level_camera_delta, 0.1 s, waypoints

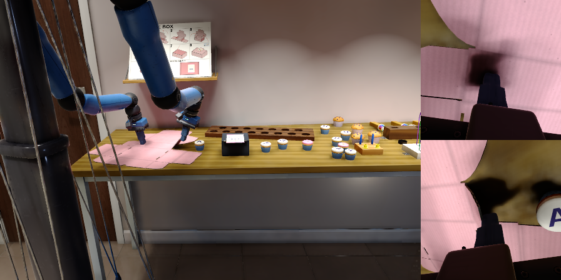R -146 438 1383, -31 94 12, 88 33 -33, 0. L -362 476 1469, 14 98 14, 94 -8 -34, 0. Base. Camera 493, -1 31 95, 100 4 0

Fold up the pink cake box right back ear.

R482496506496500494500 L497512498499500500501
